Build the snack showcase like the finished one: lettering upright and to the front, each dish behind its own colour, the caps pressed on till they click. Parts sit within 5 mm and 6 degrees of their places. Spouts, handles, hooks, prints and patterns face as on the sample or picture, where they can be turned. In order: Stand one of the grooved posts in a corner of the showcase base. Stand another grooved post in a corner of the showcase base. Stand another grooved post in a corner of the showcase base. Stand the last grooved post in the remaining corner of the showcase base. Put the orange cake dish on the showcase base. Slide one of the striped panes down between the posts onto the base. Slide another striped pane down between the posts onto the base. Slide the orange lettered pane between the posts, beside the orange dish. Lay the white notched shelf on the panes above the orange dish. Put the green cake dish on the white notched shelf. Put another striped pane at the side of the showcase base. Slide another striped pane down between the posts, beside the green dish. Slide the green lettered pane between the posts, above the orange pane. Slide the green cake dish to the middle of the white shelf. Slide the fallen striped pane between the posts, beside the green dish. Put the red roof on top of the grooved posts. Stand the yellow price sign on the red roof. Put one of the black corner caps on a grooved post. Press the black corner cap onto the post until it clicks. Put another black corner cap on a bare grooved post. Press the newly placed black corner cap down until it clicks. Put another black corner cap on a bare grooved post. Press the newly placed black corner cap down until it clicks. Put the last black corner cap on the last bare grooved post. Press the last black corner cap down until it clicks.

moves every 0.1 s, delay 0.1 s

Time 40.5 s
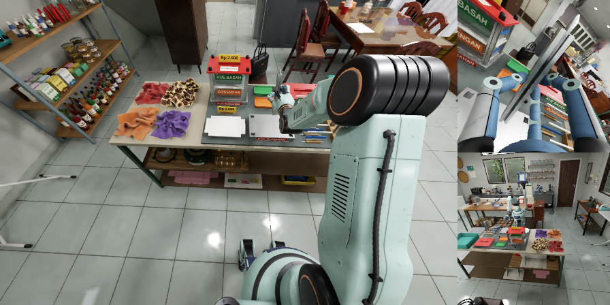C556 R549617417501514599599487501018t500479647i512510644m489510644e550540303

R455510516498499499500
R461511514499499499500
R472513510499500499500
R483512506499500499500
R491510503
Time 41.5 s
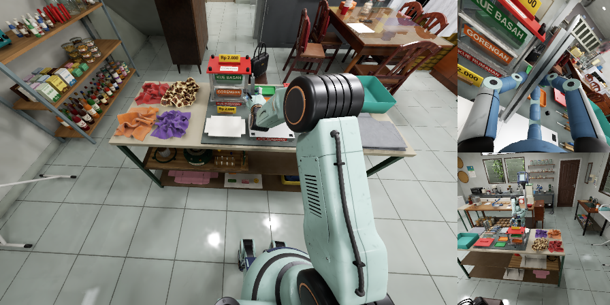C556 R530626424501518598599485502018t500479647i512510644m489510644e540549308

hold
hold
hold
R500503502501499499500
R500507505
R500510506501499499500
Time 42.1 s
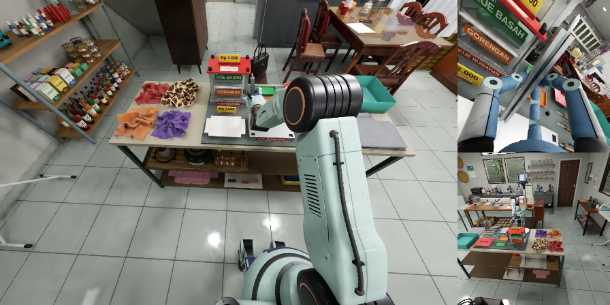C556 R530628425500517599599484503018t500479647i512510644m489510644e540551310

R499510505502499499500
R499509504
R499507503
R498505502
R497502502
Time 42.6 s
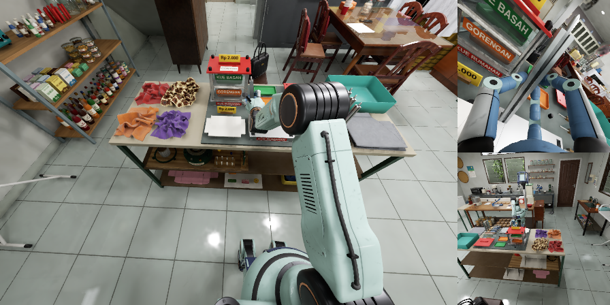C556 R529632427499516599599483503018t500479647i512510644m489510644e540555312

R497500503
R498500503
R503501499504500503500
R507502493508500507500
R511505488510500509500
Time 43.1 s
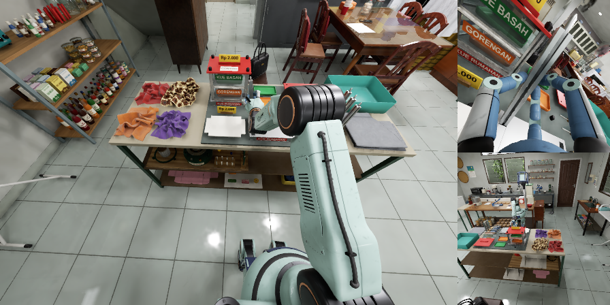C556 R530633427499510600599488502018t500479647i512510644m489510644e540558313

R512505487510500509500
R508504492507500506500
hold
hold
hold
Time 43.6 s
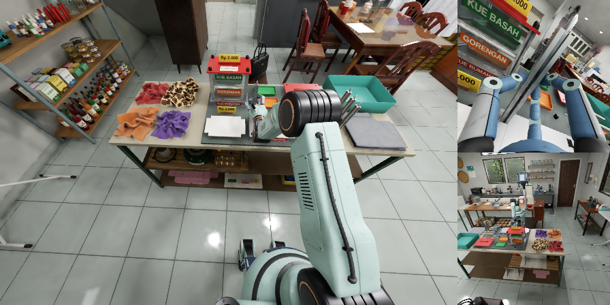C556 R533634423498500600600497502018t500479647i511510644m489510644e542561315

R501505499
R502511497
R502514498
R500512499
R500507500
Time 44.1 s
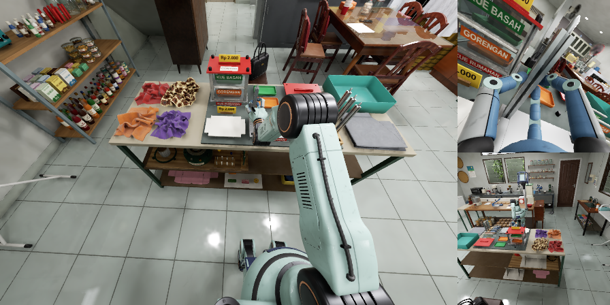C556 R534639423498500600600497502018t500479647i511511644m489510644e542565317

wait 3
Rt500509497i499495499m501496499
Rt500502498i504499500m495499500
Rt500495499i510502502m489503502
Rt500493499i512503502m487504502
Rt500493500i512503502m488504502
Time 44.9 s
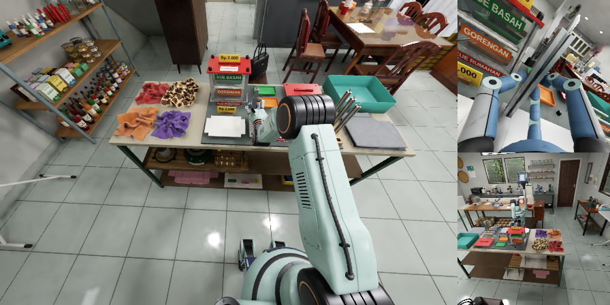C556 R534639423498500600600497502026t500477646i516512645m484511645e542565317

Rm494502501
Rt500499501i503501501
hold
Rt500501500i499500500
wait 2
R500500492t500492500i507504500m493504500
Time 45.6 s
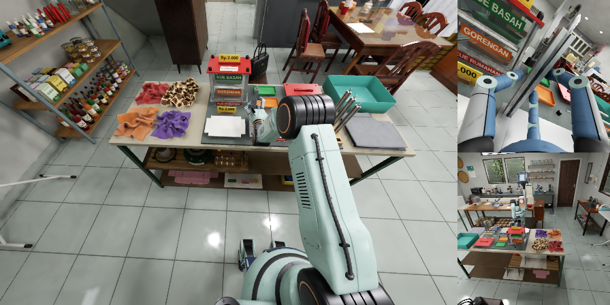C556 R534639423498500600600497502040t500472647i524514647m476514646e542565317

R501500484i507504500
R504498476
R511496473
R525492476
R539487481500501500500
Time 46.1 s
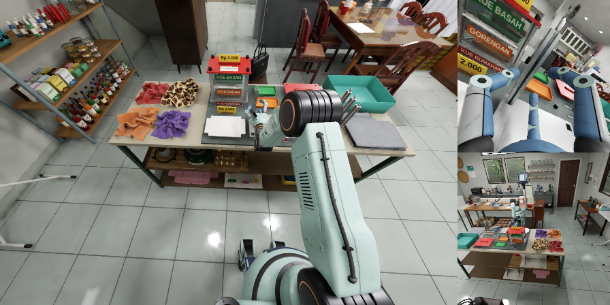C556 R539638411498500600600497502056t500464647i531518647m469518646e545559314

R546484485
R549484486
R550484486500501501500
R550484487
R550486487
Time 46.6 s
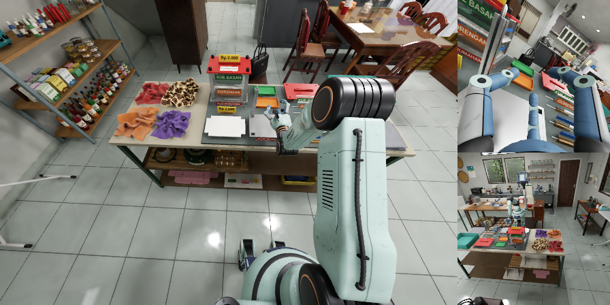C556 R563630403500500600600498500056t500464647i531518647m469518646e561549308

R551489486500501500500
R551492486
R551495486500501500500
R552499486500501501500
R553503486500501501500
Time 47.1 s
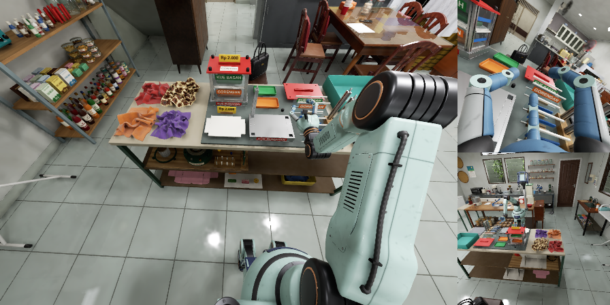C556 R594625395501500600600498499056t500464647i531518647m469518646e578546302

R552507486
R550510486500501500500
R551513485
R551516485500501500500
R550517486
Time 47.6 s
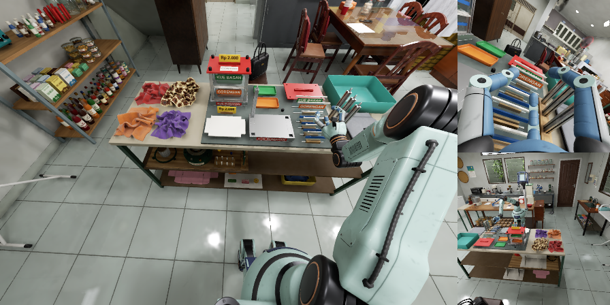C556 R619630388502501600600499498056t500464647i531518647m469518646e595553298

R549518486500502501500
R547517487
R544516490
R536513499500501500500
R524509509
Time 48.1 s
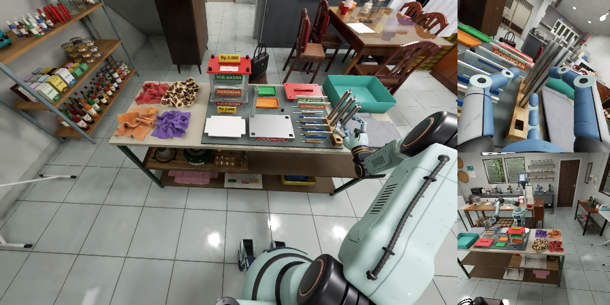C556 R645640382504501600600500496056t500464647i531518647m469518646e610565294

R513505519
R505501524
R500500521
R499500516
R500500508
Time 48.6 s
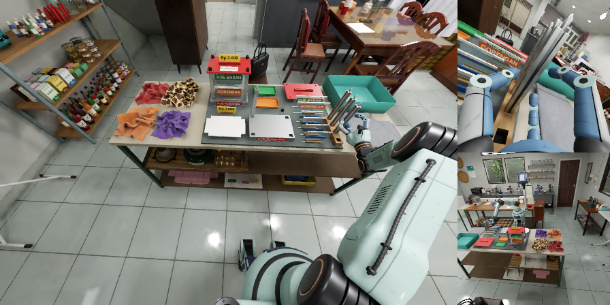C556 R650641392504500600600500496056t500464647i531518647m469518646e609571297

hold
hold
hold
Rt500512500i489494500m510494500
R500500501
Rt500513500i489494500m510494500
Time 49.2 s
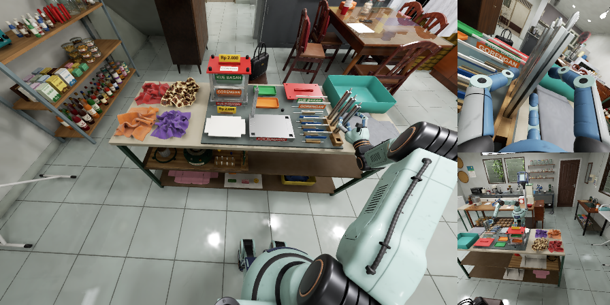C556 R650641393505501600600500495046t500470647i527516647m472516647e609571297

Rt500513500i489493500m511494500
Rt500506500i490494500m511494500
Rt500500499i494496499m501500500
Rt500505498i497497498m502498499
Rt500511496i496496497m504496497
